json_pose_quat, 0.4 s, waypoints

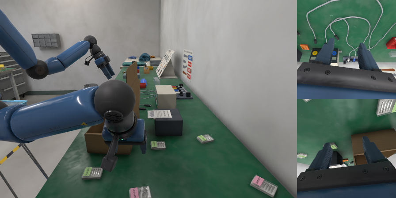R 409 -362 85, 31 43 -85, -81 59 0, 72. L 608 267 167, 39 -22 -89, 63 77 9, 56. Base. Camera 232 -735 381, 52 79 -34, 83 -55 -1
{"right": {"position": [0.409, -0.362, 0.085], "rotation": [0.243, -0.436, 0.857, 0.126], "gripper": 0.072}, "left": {"position": [0.608, 0.267, 0.167], "rotation": [0.228, 0.336, 0.913, -0.034], "gripper": 0.056}, "base": [0.000, 0.000, 0.000]}

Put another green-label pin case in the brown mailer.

{"right": {"position": [0.508, -0.346, 0.064], "rotation": [0.290, -0.451, 0.827, 0.167]}, "left": {"rotation": [0.228, 0.335, 0.914, -0.034]}}
